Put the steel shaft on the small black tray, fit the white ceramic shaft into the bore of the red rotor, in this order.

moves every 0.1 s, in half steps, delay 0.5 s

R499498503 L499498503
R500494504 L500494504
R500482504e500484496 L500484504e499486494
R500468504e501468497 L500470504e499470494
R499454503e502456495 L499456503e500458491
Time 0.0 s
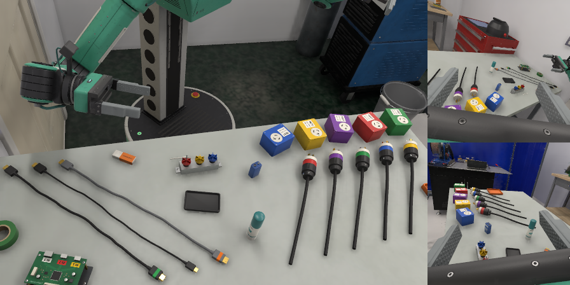C548 R474628386599507490493467406110e407678467 L618602473456508411411483543110e637652598

R499446503e500452491 L499446503e502452490
R501446502e499452492 L499446503e502452490
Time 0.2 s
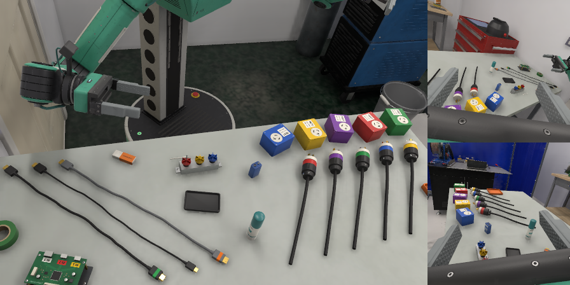C548 R474628386599507490493467406110e407678467 L618602473456508411411483543110e637652598

R502454504e500456496 L500454504e501456493
R500460504e501458497 L500460504e499460494
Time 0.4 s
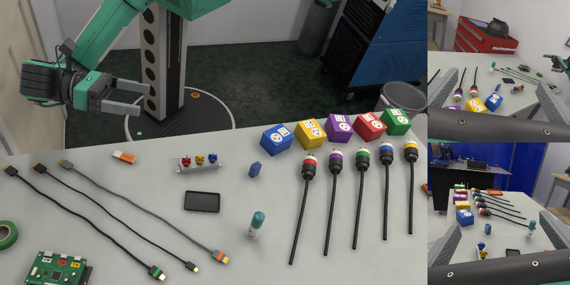C548 R474625386599507490493467406110e407676467 L618600473456508411411483543110e638651598

R499456503e500458496 L502458504e499460492
R499456503e502458495 L500458504e499460492
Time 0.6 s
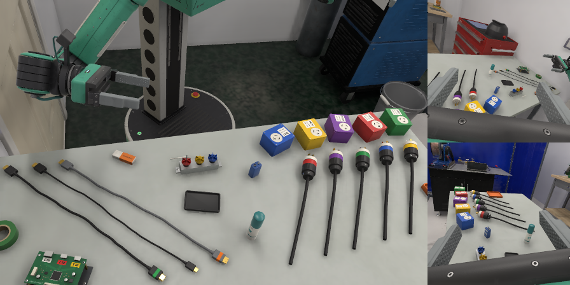C548 R474620386599507490493467406110e407672467 L618595473456508411411483543110e638647598

R499458503e503458497 L499460503e499460494
R500458504e501458497 L499460503e499460494
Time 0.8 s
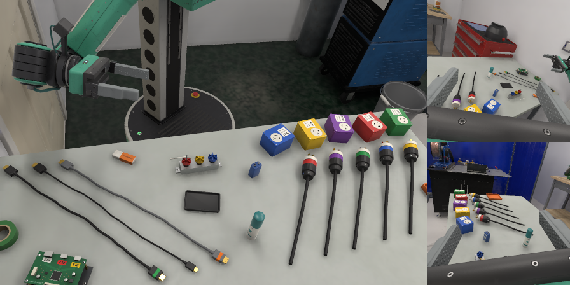C548 R474615386599507490493467406110e406667466 L618589473456508411411483543110e638641597

R500458504e501458497 L500458504e499460492
R500464504e502460499 L500464504e498462495
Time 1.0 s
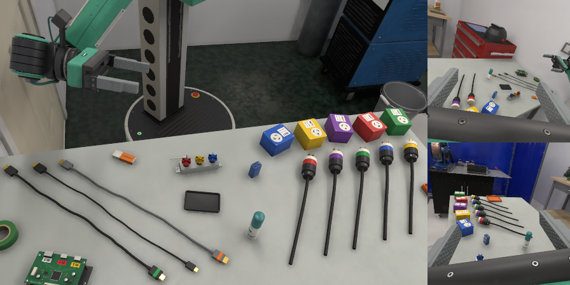C548 R474611386599507490493467406110e406662466 L618585473456508411411483543110e638637597

R499476503e503468501 L500478504e497472497
hold
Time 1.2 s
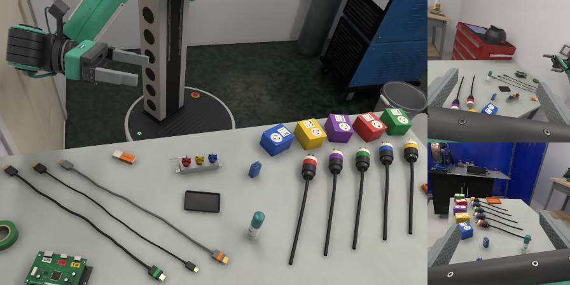C548 R474606386599507490493468406110e406658466 L618580473456508411411483543110e638632597

hold
R502498504
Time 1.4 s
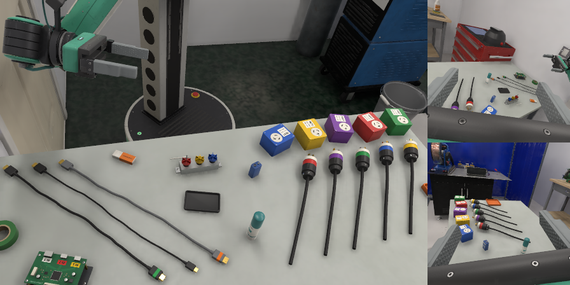C548 R474602386599507490493467406110e407653466 L618576473456508411411483543110e638628597

hold
hold
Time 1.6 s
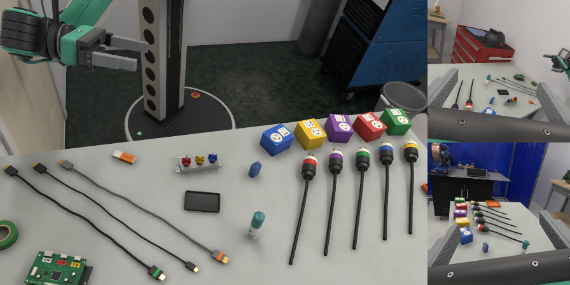C548 R474598386599507490493467406110e407649467 L618573473456508411411483543110e638624598

R508516503501502508460
R519540503506504517460
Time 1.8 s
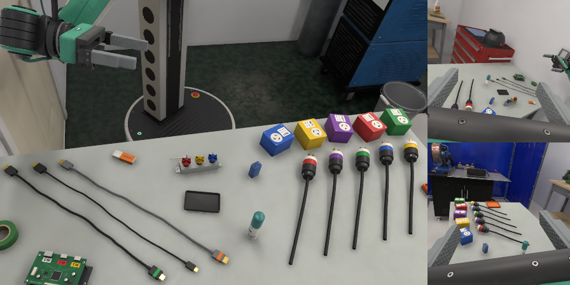C548 R474598386599507490493467406110e407647467 L618573473456508411411483543110e637622598

R529558502510506526460
R536568501512506532466
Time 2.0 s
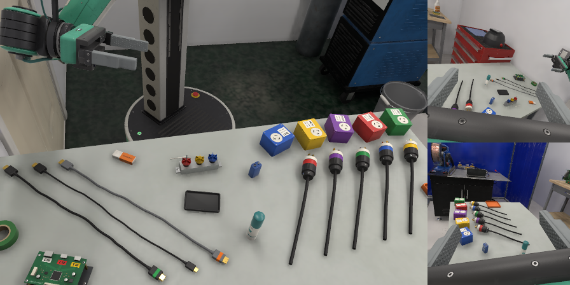C548 R474598386599507490493468406110e407648467 L618573473456508411411483543110e637622598

R540568502513508534500
R540566502514508535500
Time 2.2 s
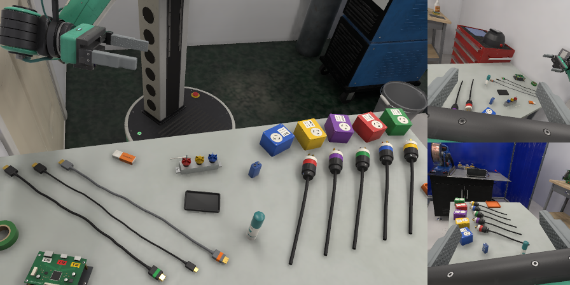C548 R474598386599507490493468406110e407648467 L618573473456508411411483543110e637622598

R540562502514508535500
R540560502512508536500
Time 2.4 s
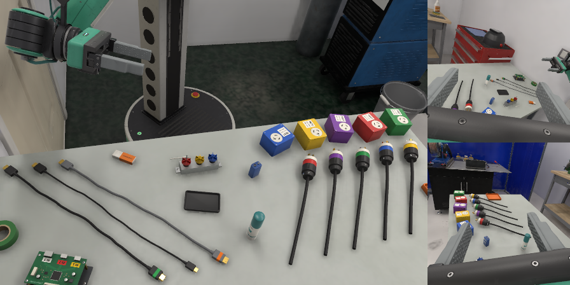C548 R477604386598515489494470405071e405647468 L618573473456508411411483543110e637622598

R538560502512508536500
R537560503513508534500
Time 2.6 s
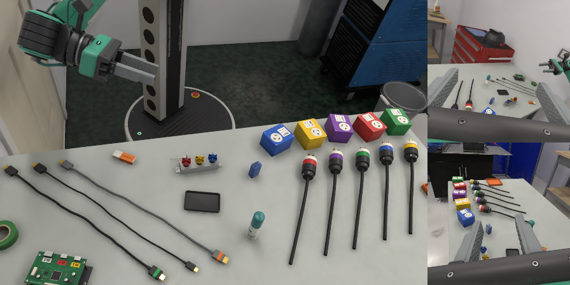C548 R481612386595528488495474404045e402645469 L618572473456508411411483543110e637622598

R537560503513508534500
R537562503512508536500
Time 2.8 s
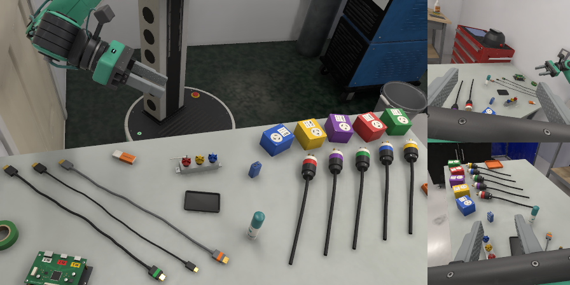C548 R485619386590541487496478403045e399641468 L618572473456508411411483543110e637622598

R532566503512508536500
R524574505513508534500
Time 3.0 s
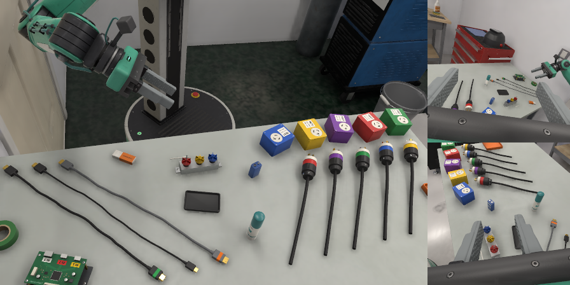C548 R490625385584553486495482402045e397636465 L618572473456508411411483543110e637622598

R513584505513508534500
R506588504512508532500
